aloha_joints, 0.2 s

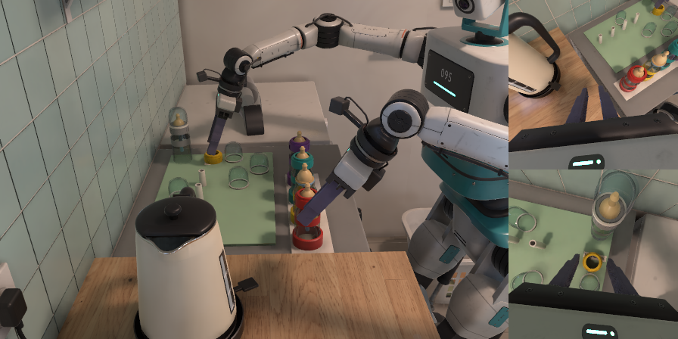R joints 100 36 -110 63 -88 65 34, 677 -308 59, 34 -4 -94, -11 -99 0, 67. L joints 102 70 -88 105 -83 67 1, 541 285 182, 47 -33 -82, -58 -82 0, 26. Torso joints 326. Base. Camera 738 1024 679, -12 -87 -47, -99 16 -4
[1.782, 1.224, -1.529, 1.836, -1.446, 1.171, 0.015, 0.20, 1.747, 0.620, -1.911, 1.093, -1.527, 1.131, 0.595, 0.52, 0.326, 0.000, 0.000, 0.000]

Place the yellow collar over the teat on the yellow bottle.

[1.783, 1.224, -1.529, 1.837, -1.447, 1.172, 0.016, 0.20, 1.715, 0.619, -1.917, 1.095, -1.544, 1.097, 0.606, 0.52, 0.326, 0.000, 0.000, 0.000]
